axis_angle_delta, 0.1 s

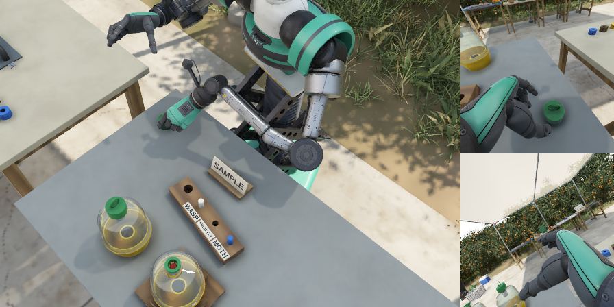R 497 -90 328, 58 80 -15, 78 -49 40, 96, tips 15 -12 123, 21 106 124, 4 106 125, -13 107 122, -28 104 102. L 461 -5 59, 9 -48 -87, -98 -19 0, 44, tips 15 -6 125, 16 -88 126, 6 -43 77, -10 -40 66, -21 -39 60. Base. Camera 815 825 1153, -33 -46 -82, -82 57 1

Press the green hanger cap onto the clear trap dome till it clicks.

right position: 0.0 0.0 0.0
left position: 0.0 0.0 0.0; gripper: 8.0; thumb: 0.0 1.6 0.0; index: 0.6 -1.6 0.0; middle: -0.1 -4.0 4.5; ring: 0.0 0.0 0.0; little: 0.0 0.0 0.0
base: 0.0 0.0 0.0
